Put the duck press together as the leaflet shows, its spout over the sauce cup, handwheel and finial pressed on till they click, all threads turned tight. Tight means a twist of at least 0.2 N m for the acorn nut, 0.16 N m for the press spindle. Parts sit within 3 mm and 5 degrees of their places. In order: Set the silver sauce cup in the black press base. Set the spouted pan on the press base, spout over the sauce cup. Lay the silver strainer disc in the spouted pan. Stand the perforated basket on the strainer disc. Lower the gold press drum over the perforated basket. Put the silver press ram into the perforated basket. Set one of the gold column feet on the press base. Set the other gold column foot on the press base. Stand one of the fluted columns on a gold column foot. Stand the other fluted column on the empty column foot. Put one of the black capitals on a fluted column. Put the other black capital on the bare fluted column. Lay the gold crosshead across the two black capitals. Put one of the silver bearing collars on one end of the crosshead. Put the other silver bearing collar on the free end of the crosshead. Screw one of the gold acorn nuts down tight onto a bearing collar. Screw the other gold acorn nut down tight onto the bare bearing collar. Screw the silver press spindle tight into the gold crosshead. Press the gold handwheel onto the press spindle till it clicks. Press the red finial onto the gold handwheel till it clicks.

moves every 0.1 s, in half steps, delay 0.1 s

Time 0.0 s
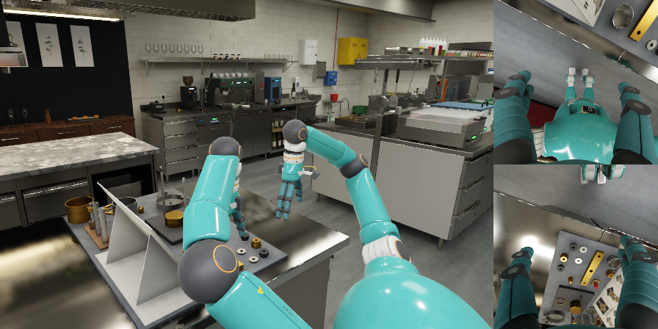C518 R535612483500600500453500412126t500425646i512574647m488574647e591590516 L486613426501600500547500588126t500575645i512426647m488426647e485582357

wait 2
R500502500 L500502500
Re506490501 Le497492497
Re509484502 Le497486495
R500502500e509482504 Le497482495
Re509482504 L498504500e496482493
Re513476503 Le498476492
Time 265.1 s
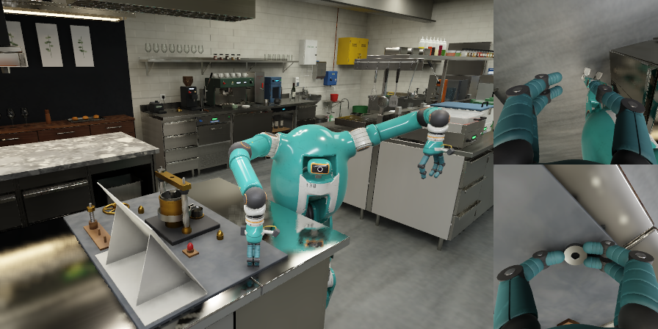C518 R504666490499600499494499400024t500477629i512518630m488518631e492592562 L689617571500600501408501461040t500529645i512472646m488472646e715567640

Rt500505499
Ri500496499m500495498
hold
R498500500
R498490500
R498474498
R496450501500504500500
R491434506500508500500
R476422513500514500500
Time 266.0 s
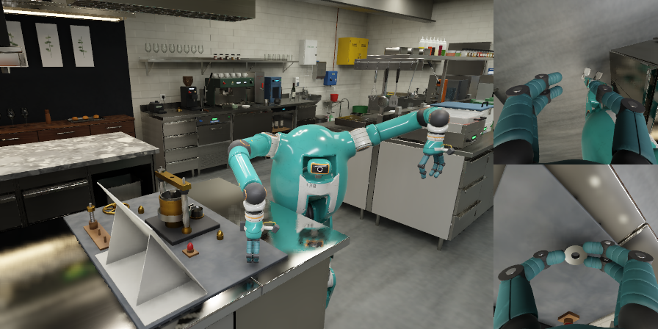C518 R504659490499600499492499400024t500477629i512518631m488518631e491587564 L689617571500600501408501461040t500529645i512472646m488472646e715567640

R460416521500518500500
R447416528500520500500e462450533
R444420533500522500500e463452537
R440424534502522500500e466460538
R438426534502522500500
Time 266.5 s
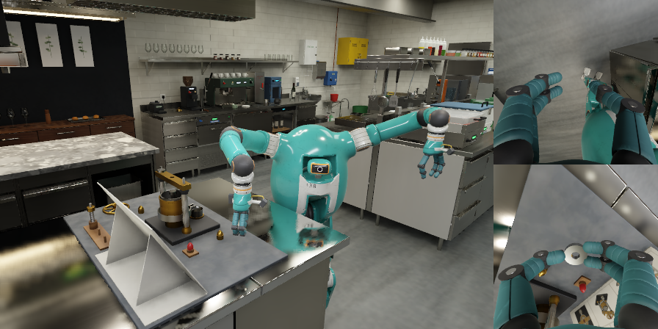C518 R491637498499600499474498403024t500477629i512518631m488518631e481574573 L689617571500600501408501461040t500529645i512472646m488472646e715567640

R435432537502522500500
R435430537500522500500
R433432540500522500500
R432436542500522500500
R430438542500524502500
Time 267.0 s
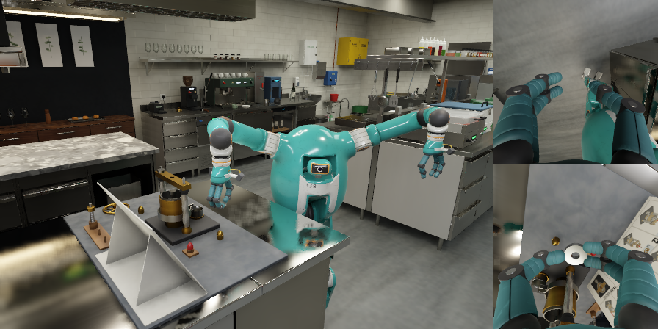C518 R473618508500600499455499411024t500477629i512518631m488518631e472568583 L689617571500600501408501461040t500529645i512472646m488472646e715567640

R430442544500526502500
R428444547502526500500
R427448547502526500500e487484532
R427456549500526500500
R427464551500526502500
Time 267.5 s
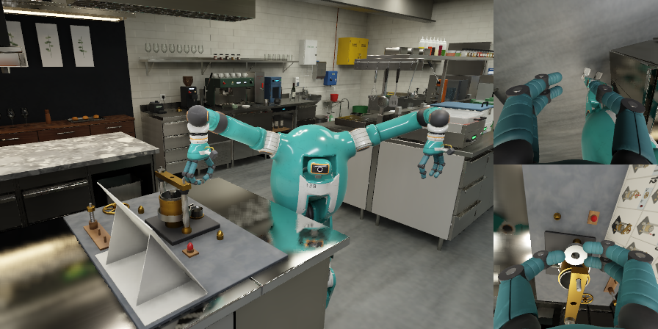C518 R454603521500600500434500424024t500477629i512518631m488518631e466564593 L689617571500600501408501461040t500529645i512472646m488472646e715567640

R437484547502522502500
R449500538500514500500
R468516523
R488524511
R497518503502500502500
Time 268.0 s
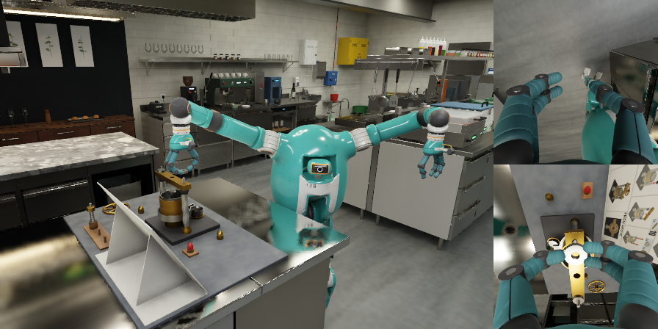C518 R441602531500600499425500434024t500477629i512518631m488518631e460566599 L689617571500600501408501461040t500529645i512472646m488472646e715567640

hold
hold
hold
R504502501
R506506501
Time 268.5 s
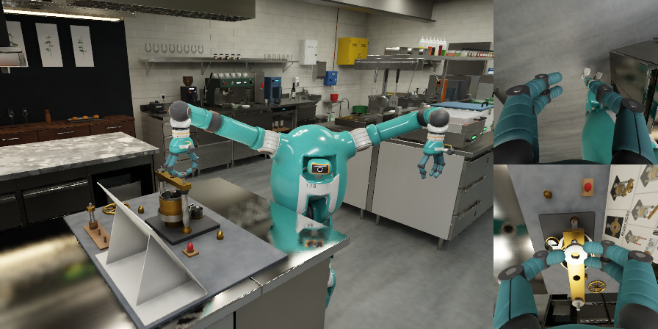C518 R441604531499600501425500434024t500477629i512518631m488518631e460567599 L689617571500600501408501461040t500529645i512472646m488472646e715567640

R504506499
R500506500
R500508500
R500510500
R500510500
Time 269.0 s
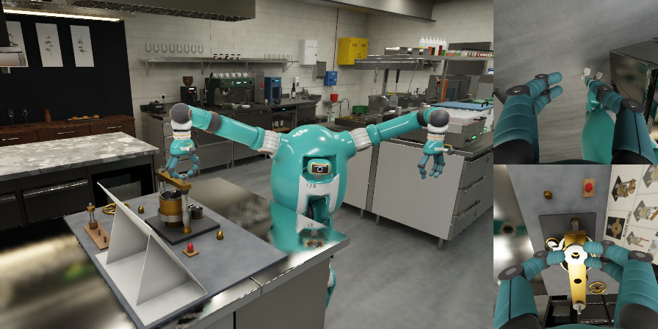C518 R441606531499600500425500434024t500477629i512518631m488518631e460567600 L689617571500600501408501461040t500529645i512472646m488472646e715567640

R500508500
R500506500
hold
hold
hold
R500510500
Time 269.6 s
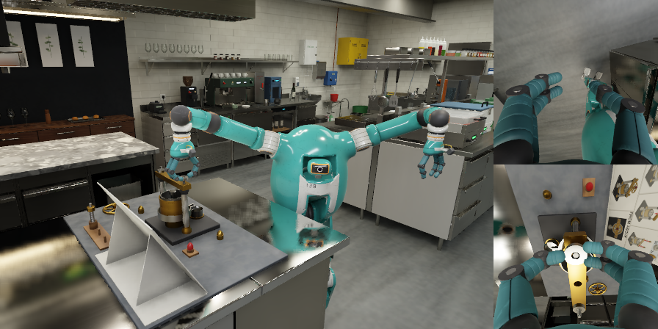C518 R441607531499600501425500434024t500477629i512517631m488518631e459568600 L689617571500600501408501461040t500529645i512472646m488472646e715567640

R500520500
R500518500
R500512500
R500508500
R500506500
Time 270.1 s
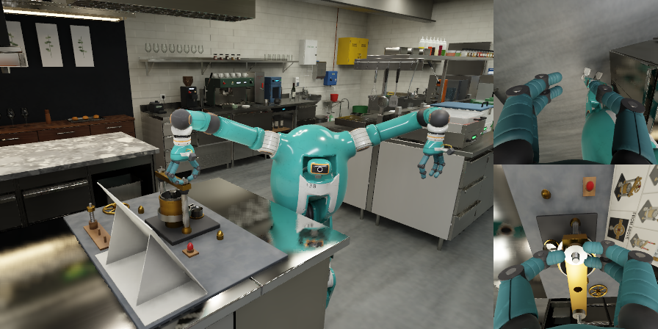C518 R441611531499600501425500434024t500477629i512517631m488518631e458569601 L689617571500600501408501461040t500529645i512472646m488472646e715567640

hold
hold
hold
hold
Rt500504500i500497499m500496500
Rt500498505i500503505m500504507
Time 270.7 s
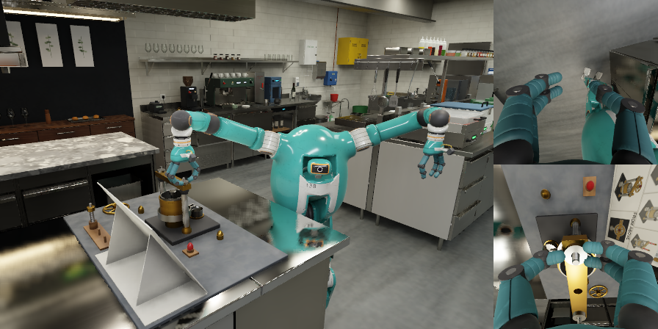C518 R441611531499600500425500434024t500477630i512517631m488518631e458569601 L689617571500600501408501461040t500529645i512472646m488472646e715567640

Rt500479516i500525517m500525517
Rt500459517i500543517m500543517
R498510498500500500500t500453510i500553512m500553512
Rt500469502
hold
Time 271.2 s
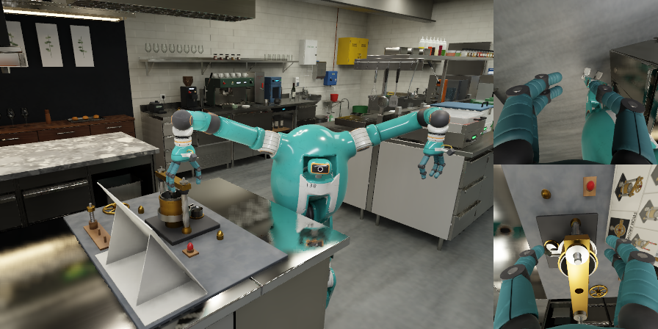C518 R441612531499600500425500434119t500431647i512567649m488567649e458569601 L689617571500600502408501461040t500529645i512472646m488472646e715567640

Rt500494498i500507498m500507498
hold
R502494500t500505499i500496499m500496499
R502478498t500513500i500489500m500489500
R509466496500498500500i500489500
